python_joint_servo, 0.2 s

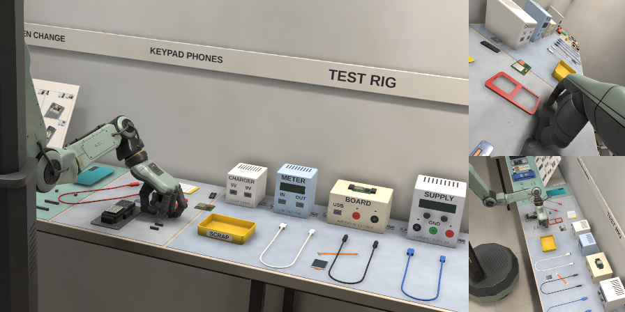R joints 26 13 84 -38 -93 82, 477 -331 -2, -1 -1 -100, -37 -93 2, 18, tips 22 30 129, 23 81 131, 8 54 76, -14 52 67. Torso joints 694. Camera -1271 -415 746, 95 -5 -30, -3 -100 7
arm.servo_j([0.452, 0.233, 1.466, -0.660, -1.626, 1.432])
arm.gripper.move(0.018)
arm.move_thumb(0.022, 0.030, 0.129)
arm.move_index(0.023, 0.081, 0.131)
arm.move_middle(0.008, 0.054, 0.076)
arm.move_ring(-0.014, 0.052, 0.067)
torso.move(0.694)

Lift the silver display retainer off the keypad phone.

arm.servo_j([0.451, 0.233, 1.465, -0.661, -1.626, 1.433])
arm.gripper.move(0.003)
arm.move_thumb(0.023, 0.038, 0.126)
arm.move_index(0.024, 0.073, 0.128)
arm.move_middle(0.008, 0.053, 0.077)
